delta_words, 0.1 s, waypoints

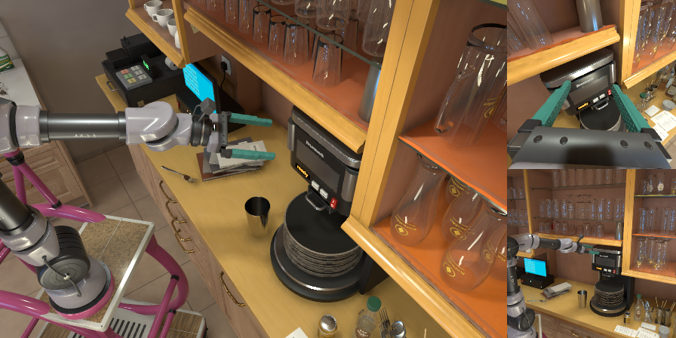R 10 571 672, 95 28 12, 4 28 -96, 80. Camera 2062, -3 70 71, 100 4 0

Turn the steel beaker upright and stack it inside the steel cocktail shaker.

R right 15 up 10 near 2 ccw 2 tipright 2
